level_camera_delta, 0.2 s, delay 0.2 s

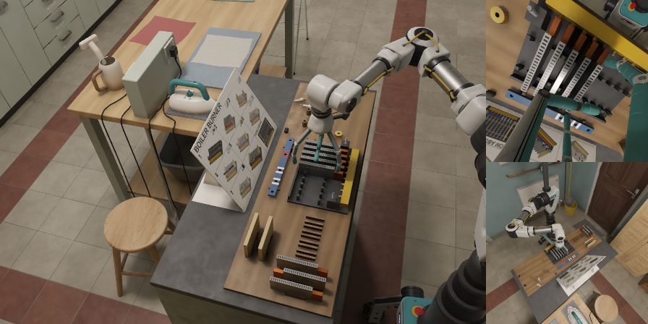R 176 1119 1015, 1 100 2, -32 2 -95, 133, tips 0 53 154, 72 41 200, -72 41 200. Base. Camera 1202, -6 74 67, 100 7 0

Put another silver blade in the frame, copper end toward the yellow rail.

R484467441500500500501t500500500i500500500m500500500 B500500500
